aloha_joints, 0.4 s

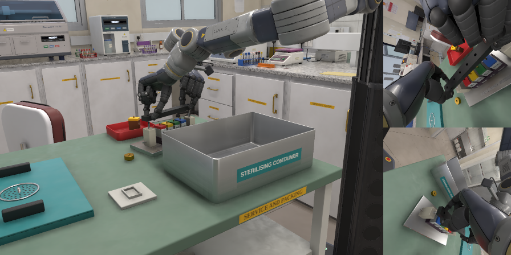R joints 12 63 -69 61 99 -74 -104, 506 73 109, 25 32 -91, -70 71 5, 12, tips 15 26 124, 15 60 125, 6 45 63, -10 42 56, -22 42 51. L joints 45 78 -102 87 49 -40 8, 609 174 108, 32 25 -91, -70 71 -4, 11, tips 14 -28 124, 15 -62 125, 7 -45 63, -10 -43 57, -22 -42 51. Torso joints 674. Base. Camera 464 1079 347, 3 -95 -30, -100 -2 -3
[0.785, 1.370, -1.773, 1.525, 0.854, -0.693, 0.144, 0.11, 0.014, -0.028, 0.124, 0.015, -0.062, 0.125, 0.007, -0.045, 0.063, -0.010, -0.043, 0.057, -0.022, -0.042, 0.051, 0.210, 1.095, -1.206, 1.073, 1.721, -1.300, -1.815, 0.12, 0.015, 0.026, 0.124, 0.015, 0.060, 0.125, 0.006, 0.045, 0.063, -0.010, 0.042, 0.056, -0.022, 0.042, 0.051, 0.674, 0.000, 0.000, 0.000]

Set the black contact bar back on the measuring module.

[0.779, 1.362, -1.781, 1.514, 0.858, -0.680, 0.128, 0.00, 0.015, -0.035, 0.122, 0.016, -0.055, 0.123, 0.007, -0.045, 0.064, -0.011, -0.043, 0.056, -0.021, -0.041, 0.052, 0.217, 1.080, -1.211, 1.085, 1.707, -1.283, -1.804, 0.00, 0.016, 0.034, 0.123, 0.016, 0.053, 0.123, 0.006, 0.045, 0.064, -0.011, 0.043, 0.056, -0.021, 0.041, 0.052, 0.674, 0.000, 0.000, 0.000]
